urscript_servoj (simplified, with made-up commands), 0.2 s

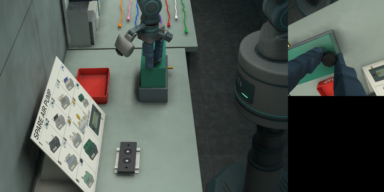R joints 7 27 112 0 41 51, 525 -60 177, 0 -1 -100, 84 54 0, 29. Torso joints 264. Camera 965 1348 1146, -22 -77 -60, -95 30 -2
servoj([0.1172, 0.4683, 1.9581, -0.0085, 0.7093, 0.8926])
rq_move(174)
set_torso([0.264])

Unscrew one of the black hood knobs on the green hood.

servoj([0.1090, 0.4567, 1.9763, -0.0031, 0.7092, 0.3662])
rq_move(252)
